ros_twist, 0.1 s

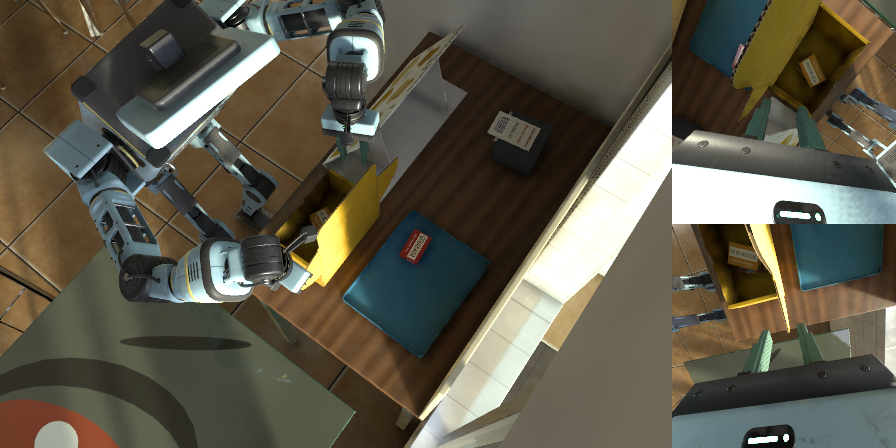R 600 -173 1103, 0 24 -97, 100 0 0, 36. L 542 108 1122, 19 -19 -96, -92 -38 -11, 36. Base. Camera 956 -379 2269, -28 27 -92, 79 61 -6

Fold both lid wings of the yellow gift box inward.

right_twist: {linear: {x: 0.000, y: 0.000, z: 0.000}, angular: {x: 0.00, y: 0.00, z: 0.00}}
right_gripper: {position: 0.036}
left_twist: {linear: {x: 0.138, y: 0.150, z: 0.012}, angular: {x: 0.02, y: 0.28, z: -1.03}}
left_gripper: {position: 0.036}
cmd_vel: {linear: {x: 0.000, y: 0.000}, angular: {z: 0.00}}
